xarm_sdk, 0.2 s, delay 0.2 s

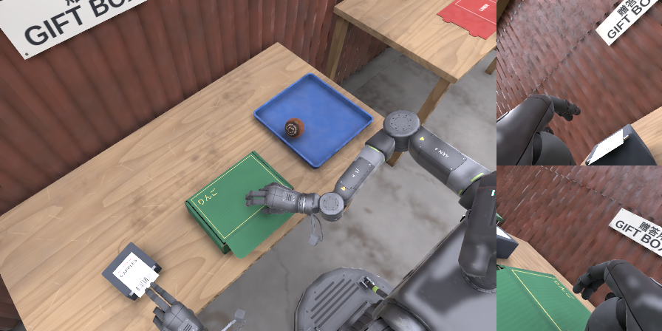R 488 156 925, 54 40 -74, 59 44 67, 50, tips 15 15 124, 24 79 126, 6 80 125, -10 40 66, -21 39 60. L 446 517 916, 83 20 -53, -51 -13 -85, 96, tips 15 10 124, 24 -104 125, 6 -105 126, -10 -40 66, -21 -39 60. Camera 177 418 1855, 41 -31 -86, -64 -77 -2
right.set_servo_cartesian([488.4, 156.3, 925.4, 137.7, 0.3, 126.5])
right.set_gripper_position(440)
right.move_thumb(14.6, 14.9, 124.4)
right.move_index(23.5, 79.5, 125.7)
right.move_middle(5.9, 79.6, 125.4)
right.move_ring(-9.9, 40.2, 66.2)
right.move_little(-21.3, 39.3, 59.5)
left.set_servo_cartesian([445.9, 516.8, 916.0, -121.8, -0.1, -76.0])
left.set_gripper_position(850)
left.move_thumb(15.2, 10.3, 123.6)
left.move_index(23.9, -104.4, 124.8)
left.move_middle(5.9, -104.7, 125.5)
left.move_ring(-9.9, -40.0, 66.0)
left.move_little(-21.2, -38.9, 59.9)

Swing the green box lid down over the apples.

right.set_servo_cartesian([448.0, 157.7, 933.6, 133.3, 0.3, 126.4])
right.set_gripper_position(689)
right.move_thumb(14.8, -1.4, 124.4)
right.move_index(23.5, 91.5, 125.7)
right.move_middle(5.9, 91.6, 125.3)
right.move_ring(-9.5, 40.2, 66.2)
right.move_little(-20.8, 39.3, 59.6)
left.set_servo_cartesian([468.3, 487.6, 929.9, -126.7, -15.4, -82.1])
left.set_gripper_position(845)
left.move_thumb(15.2, 10.4, 124.1)
left.move_index(24.6, -104.6, 125.0)
left.move_middle(5.9, -104.9, 125.5)
left.move_ring(-10.0, -40.0, 66.3)
left.move_little(-21.5, -39.4, 60.0)
